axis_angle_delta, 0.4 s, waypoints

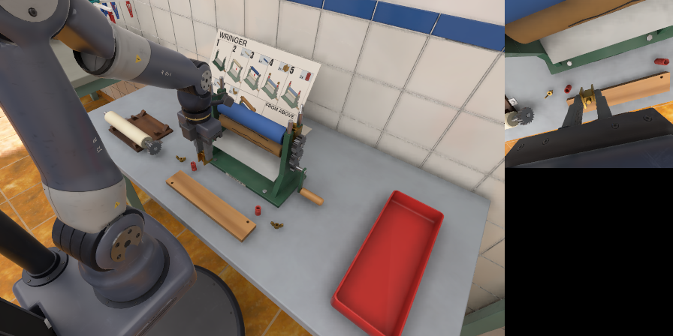R 368 75 111, 0 0 -100, 0 -100 0, 24. Camera 42 -352 607, 54 43 -73, 63 -77 2

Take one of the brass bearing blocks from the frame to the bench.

position: -0.1 0.0 -5.8; rotation: 0.18 -0.28 0.94 0.8; gripper: 0.0
